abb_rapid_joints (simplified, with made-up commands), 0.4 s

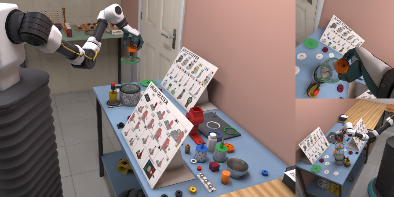R joints 49 9 77 -24 -102 45, 587 -384 344, 0 0 -100, 50 -87 0, 50, tips 15 13 124, 24 78 126, 6 78 125, -10 43 56, -22 41 51. Torso joints 424. Base. Camera -923 -819 822, 87 19 -45, 24 -97 4
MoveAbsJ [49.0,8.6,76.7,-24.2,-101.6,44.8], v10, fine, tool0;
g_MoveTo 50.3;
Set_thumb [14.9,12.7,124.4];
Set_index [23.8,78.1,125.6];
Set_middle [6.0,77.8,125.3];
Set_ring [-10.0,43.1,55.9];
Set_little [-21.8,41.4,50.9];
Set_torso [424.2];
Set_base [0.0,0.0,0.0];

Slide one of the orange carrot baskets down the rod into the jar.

MoveAbsJ [45.4,7.2,76.1,-25.2,-97.8,47.4], v100, fine, tool0;
g_MoveTo 35.3;
Set_thumb [16.9,28.7,122.4];
Set_index [22.9,69.1,124.6];
Set_middle [6.0,71.0,124.0];
Set_ring [-10.3,42.6,55.9];
Set_little [-21.2,41.0,51.3];
Set_base [0.0,0.1,0.0];
